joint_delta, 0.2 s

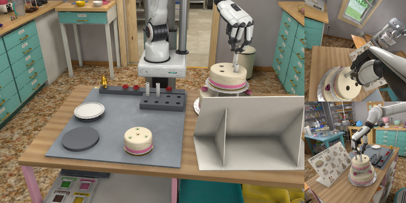R joints -32 12 83 -3 57 -35, 582 391 288, 0 0 -100, 68 73 0, 7, tips 22 53 176, 34 82 178, 9 80 178, -14 61 80, -31 60 72. Torso joints 460. Base. Camera 1763 181 694, -86 -11 -50, -12 99 -2

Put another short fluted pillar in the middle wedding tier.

R500499508504492500493t499507498i499496499m500496498r499500500l501500501 B500500500
